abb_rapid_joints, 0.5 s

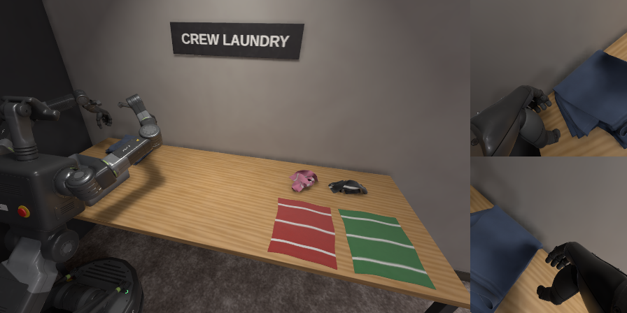R joints 115 23 -80 69 -105 84 -139, 663 -105 193, -8 -1 -100, 99 10 -8, 49, tips 15 15 124, 21 79 125, 4 79 125, -12 79 122, -28 82 109. L joints 124 34 -95 73 87 -76 35, 661 194 192, -9 1 -100, -99 8 9, 50, tips 15 -15 124, 21 -79 125, 4 -79 125, -13 -80 122, -28 -81 109. Torso joints 156. Base. Camera -450 -905 733, 85 17 -50, 21 -98 2
T_ROB_R: MoveAbsJ [115.5,22.6,-80.3,69.0,-104.7,83.9,-139.3], vmax, fine, tool0;
T_ROB_R: g_MoveTo 49.4;
T_ROB_R: Set_thumb [14.7,14.5,124.1];
T_ROB_R: Set_index [21.3,78.8,125.5];
T_ROB_R: Set_middle [3.6,79.1,125.5];
T_ROB_R: Set_ring [-12.4,79.5,121.5];
T_ROB_R: Set_little [-27.7,81.6,109.0];
T_ROB_L: MoveAbsJ [123.8,33.8,-95.2,72.6,86.9,-75.6,35.4], vmax, fine, tool0;
T_ROB_L: g_MoveTo 49.7;
T_ROB_L: Set_thumb [14.7,-14.6,124.1];
T_ROB_L: Set_index [21.0,-79.0,125.3];
T_ROB_L: Set_middle [4.0,-79.5,125.4];
T_ROB_L: Set_ring [-12.9,-79.7,121.6];
T_ROB_L: Set_little [-27.6,-81.4,109.3];
Set_torso [156.3];
Set_base [0.0,0.0,0.0];

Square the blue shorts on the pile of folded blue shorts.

T_ROB_R: MoveAbsJ [113.9,31.9,-80.5,90.8,-109.4,82.3,-127.1], vmax, fine, tool0;
T_ROB_R: g_MoveTo 49.6;
T_ROB_R: Set_thumb [14.9,15.0,124.1];
T_ROB_R: Set_index [21.3,79.0,125.5];
T_ROB_R: Set_middle [3.7,78.6,125.4];
T_ROB_R: Set_ring [-12.4,79.7,121.6];
T_ROB_R: Set_little [-27.6,81.2,109.0];
T_ROB_L: MoveAbsJ [125.7,42.7,-97.4,93.7,80.6,-71.2,48.2], vmax, fine, tool0;
T_ROB_L: g_MoveTo 49.5;
T_ROB_L: Set_thumb [14.8,-15.0,124.1];
T_ROB_L: Set_index [21.0,-78.7,125.3];
T_ROB_L: Set_middle [4.0,-79.6,125.4];
T_ROB_L: Set_ring [-12.8,-79.4,121.6];
T_ROB_L: Set_little [-27.5,-81.1,109.3];
Set_torso [154.5];
Set_base [0.1,0.2,0.0];
